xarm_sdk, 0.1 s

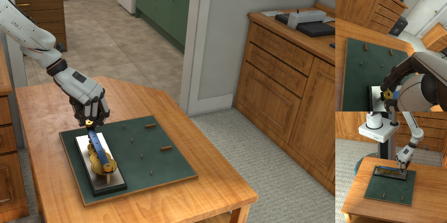R 384 513 105, 0 -1 -100, 96 -27 1, 14, tips 13 48 177, 40 78 178, 16 89 178, -14 59 88, -30 58 80. Base. Camera 506 -515 792, 11 84 -53, 99 -9 7
arm.set_servo_cartesian([383.9, 513.3, 105.1, 179.7, 0.3, 74.3])
arm.set_gripper_position(88)
arm.move_thumb(13.4, 48.2, 176.8)
arm.move_index(39.8, 78.0, 178.1)
arm.move_middle(16.2, 89.2, 177.6)
arm.move_ring(-13.8, 59.1, 88.3)
arm.move_little(-30.3, 57.7, 80.0)
base.move(0.0, 0.0, 0.0)

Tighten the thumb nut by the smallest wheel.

arm.set_servo_cartesian([384.0, 513.2, 105.1, 179.7, 0.3, 74.3])
arm.set_gripper_position(0)
arm.move_thumb(18.7, 55.9, 176.1)
arm.move_index(36.9, 76.5, 177.1)
arm.move_middle(14.3, 83.3, 176.2)
arm.move_ring(-13.8, 59.1, 87.4)
arm.move_little(-29.9, 57.7, 80.2)
base.move(0.1, 0.0, 0.0)
